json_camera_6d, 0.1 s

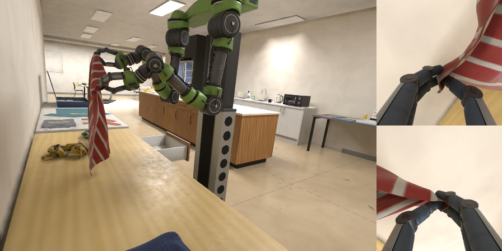R -458 -358 1039, -90 -14 -41, 18 -98 -5, 0, tips 0 -2 144, 12 1 146, -12 3 147. L -353 -167 850, -93 22 -31, -8 69 72, 0, tips 0 4 145, 12 -2 147, -12 -4 147. Base. Camera 1309, 7 -98 -21
{"right": {"position": [-0.458, -0.358, 1.039], "rotation": [0.393, 0.116, -0.912, 0.177, -0.983, -0.049], "gripper": 0.000, "thumb": [0.000, -0.002, 0.144], "index": [0.012, 0.001, 0.146], "middle": [-0.012, 0.003, 0.147]}, "left": {"position": [-0.353, -0.167, 0.850], "rotation": [-0.366, -0.694, 0.619, -0.078, 0.686, 0.723], "gripper": 0.000, "thumb": [0.000, 0.004, 0.145], "index": [0.012, -0.002, 0.147], "middle": [-0.012, -0.004, 0.147]}, "base": [0.000, 0.000, 0.000]}

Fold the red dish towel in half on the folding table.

{"right": {"position": [-0.459, -0.346, 1.049], "rotation": [0.433, 0.159, -0.887, 0.119, -0.986, -0.119], "gripper": 0.000, "thumb": [0.000, 0.021, 0.128], "index": [0.012, -0.019, 0.134], "middle": [-0.012, -0.019, 0.134]}, "left": {"position": [-0.335, -0.190, 0.837], "rotation": [-0.424, -0.559, 0.712, -0.064, 0.803, 0.593], "gripper": 0.000, "thumb": [0.000, -0.023, 0.127], "index": [0.012, 0.020, 0.134], "middle": [-0.012, 0.020, 0.134]}, "base": [0.000, 0.000, 0.000]}
